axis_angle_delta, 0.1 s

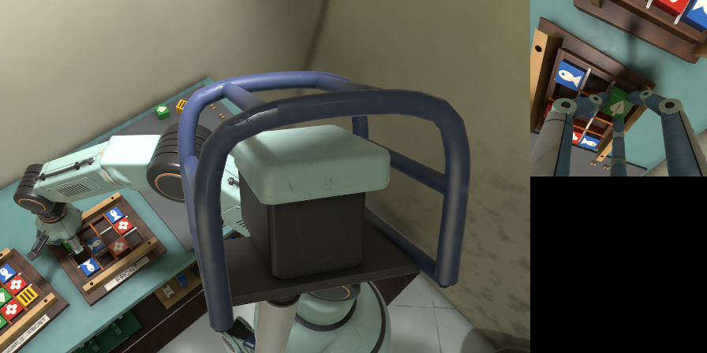R 440 371 65, 1 1 -100, 100 3 1, 35, tips 0 -24 146, 23 12 146, -23 13 146. Base. Camera -106 386 1132, 32 -41 -85, -64 -76 12

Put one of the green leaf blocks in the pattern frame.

position: 0.0 0.0 -0.4; gripper: 2.0; thumb: 0.0 0.6 -0.2; index: -1.1 -0.4 -0.4; middle: 1.1 -0.4 -0.4
base: 0.0 0.0 0.0
